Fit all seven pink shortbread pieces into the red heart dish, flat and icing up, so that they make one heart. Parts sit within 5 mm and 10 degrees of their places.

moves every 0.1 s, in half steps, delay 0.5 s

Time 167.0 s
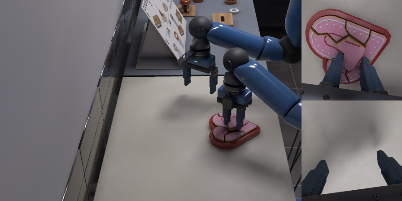C534 R531743619500600500419500559094e608708617 L553745566500600500581500441034e607708511

L500502500500500500512
hold
L500500500
hold
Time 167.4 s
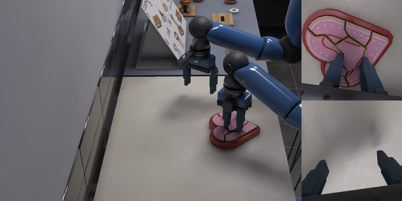C534 R532743619500600500419500559094e608708617 L554747566500600500581500441034e608708511

hold
hold
hold
hold
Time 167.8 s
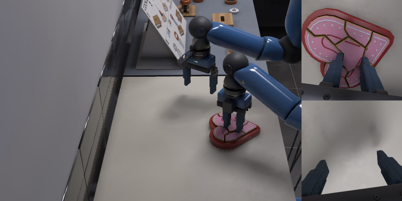C534 R531743619500600500419500559094e608708617 L554748566500600500581500441034e608708510

L500482500
L500466498500500500540
L498472484500500500540
L495486462500500500540
L488496427500500500540
L485498397500500500534
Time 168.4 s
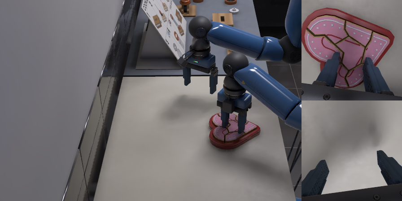C534 R531743619500600500419500559094e608708617 L554748565500600500581500441046e608708510

L483500381
L482500377
L483500379
L483500387
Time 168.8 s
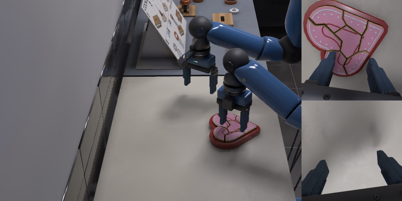C534 R531743619500600500419500559094e608708617 L552743559500600500581500441067e609708510

L488500417
L493500448
L496500476
L498500492
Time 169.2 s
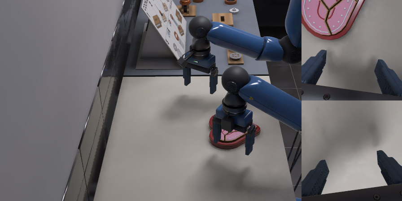C534 R532743619500600500419500559094e608708617 L549743533501600501581500441094e619708505

hold
hold
hold
hold
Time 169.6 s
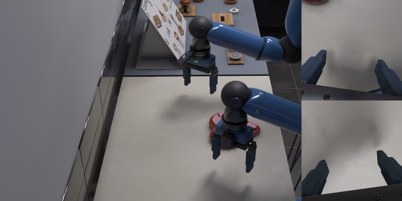C534 R531743619500600500419500559094e608708617 L546743518500600501581500441094e622707508

hold
hold
hold
hold
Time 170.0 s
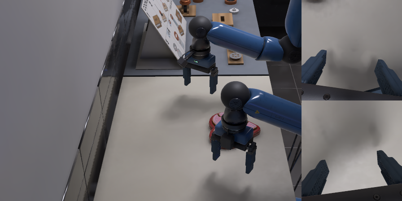C534 R532743619500600500419500559094e608708617 L546743517500600500581500441094e622707508

hold
hold
hold
hold
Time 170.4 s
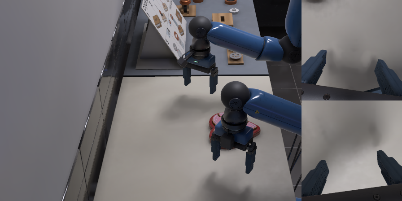C534 R531743619500600500419500559094e608708617 L546743517500600500581500441094e622707508

done
